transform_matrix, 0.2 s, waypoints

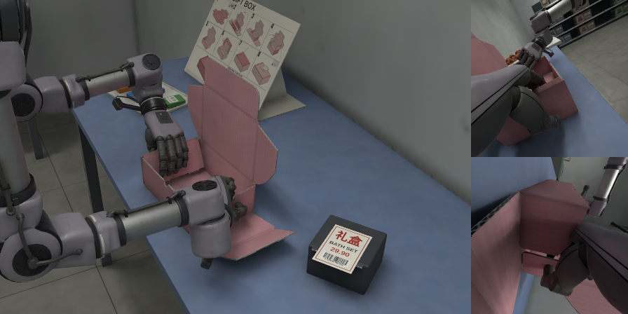R 480 -102 53, 88 22 -42, -17 97 15, 0, tips 16 35 110, 21 47 108, 5 46 63, -12 43 56, -28 40 51. L 397 120 40, -20 -30 -93, -4 95 -29, 35, tips 15 -26 124, 23 -77 125, 5 -75 126, -13 -75 122, -35 -80 109. Base. Camera -36 -938 802, 44 72 -54, 85 -52 0
right matrix: -0.440 -0.170 0.882 0.480 0.066 0.973 0.221 -0.102 -0.896 0.155 -0.417 0.053; gripper: 0.000; thumb: 0.016 0.035 0.110; index: 0.021 0.047 0.108; middle: 0.005 0.046 0.063; ring: -0.012 0.043 0.056; little: -0.028 0.040 0.051
left matrix: -0.979 -0.044 -0.198 0.397 0.017 0.955 -0.297 0.120 0.202 -0.295 -0.934 0.040; gripper: 0.035; thumb: 0.015 -0.026 0.124; index: 0.023 -0.077 0.125; middle: 0.005 -0.075 0.126; ring: -0.013 -0.075 0.122; little: -0.035 -0.080 0.109
base: 0.000 0.000 0.000

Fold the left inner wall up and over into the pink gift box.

right matrix: -0.397 -0.194 0.897 0.476 0.056 0.970 0.235 -0.102 -0.916 0.144 -0.374 0.043; thumb: 0.019 0.057 0.096; index: 0.020 0.032 0.096; little: -0.027 0.040 0.051
left matrix: -0.979 -0.045 -0.198 0.396 0.016 0.955 -0.297 0.121 0.203 -0.294 -0.934 0.039; gripper: 0.038; thumb: 0.015 -0.022 0.124; index: 0.023 -0.075 0.125; middle: 0.005 -0.074 0.123; ring: -0.014 -0.075 0.122; little: -0.035 -0.078 0.109
